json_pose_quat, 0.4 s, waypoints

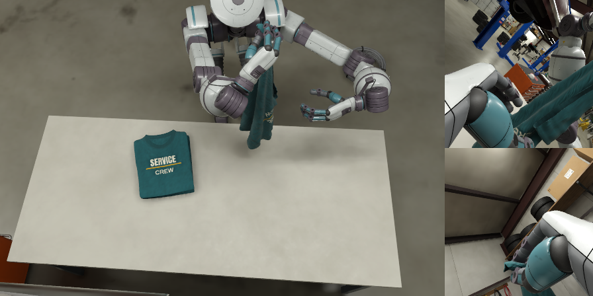R 678 7 1698, -94 33 11, 32 68 66, 0, tips 20 46 153, 30 64 155, 5 61 155. L 734 194 1319, -64 -74 -22, -76 65 0, 58, tips 22 -19 153, 30 -97 155, 6 -97 155. Base. Camera 1487 -218 2638, -42 3 -91, 15 99 -3
{"right": {"position": [0.678, 0.007, 1.698], "rotation": [0.643, 0.127, -0.655, -0.377], "gripper": 0.000, "thumb": [0.020, 0.046, 0.153], "index": [0.030, 0.064, 0.155], "middle": [0.005, 0.061, 0.155]}, "left": {"position": [0.734, 0.194, 1.319], "rotation": [0.567, 0.328, -0.710, 0.259], "gripper": 0.058, "thumb": [0.022, -0.019, 0.153], "index": [0.030, -0.097, 0.155], "middle": [0.006, -0.097, 0.155]}, "base": [0.000, 0.000, 0.000]}

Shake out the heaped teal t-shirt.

{"right": {"thumb": [0.025, 0.079, 0.139], "index": [0.029, 0.043, 0.145], "middle": [0.007, 0.049, 0.149]}, "left": {"position": [0.729, 0.141, 1.322], "rotation": [0.616, 0.227, -0.731, 0.188], "gripper": 0.053, "thumb": [0.021, -0.021, 0.153], "index": [0.030, -0.093, 0.155], "middle": [0.006, -0.094, 0.155]}}
